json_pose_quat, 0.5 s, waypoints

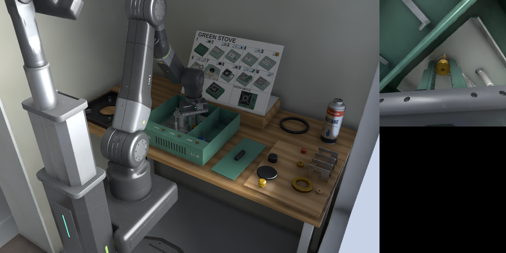R 451 -19 35, 0 0 -100, -78 62 0, 23. Base. Camera -581 -654 829, 71 45 -55, 53 -85 -1
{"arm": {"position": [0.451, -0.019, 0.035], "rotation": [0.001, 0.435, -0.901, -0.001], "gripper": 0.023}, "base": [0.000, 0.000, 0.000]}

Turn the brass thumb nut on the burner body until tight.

{"arm": {"position": [0.451, -0.019, 0.036], "gripper": 0.038}}
